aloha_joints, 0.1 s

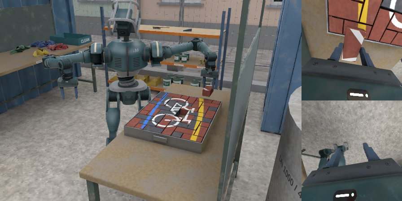R joints 83 73 -73 110 -88 101 37, 408 -360 171, 0 0 -100, 0 -100 0, 68. L joints 58 108 -60 106 -81 86 -31, 290 547 154, 0 0 -100, -52 -85 0, 52. Torso joints 355. Base. Camera 1922 -5 811, -91 9 -41, 10 100 0
[1.011, 1.879, -1.055, 1.848, -1.420, 1.501, -0.539, 0.47, 1.450, 1.270, -1.271, 1.912, -1.542, 1.762, 0.642, 0.62, 0.355, 0.000, 0.000, 0.000]

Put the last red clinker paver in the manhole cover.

[0.993, 1.714, -0.949, 1.880, -1.482, 1.589, -0.345, 0.37, 1.449, 1.272, -1.272, 1.912, -1.541, 1.760, 0.641, 0.62, 0.355, 0.000, 0.000, 0.000]
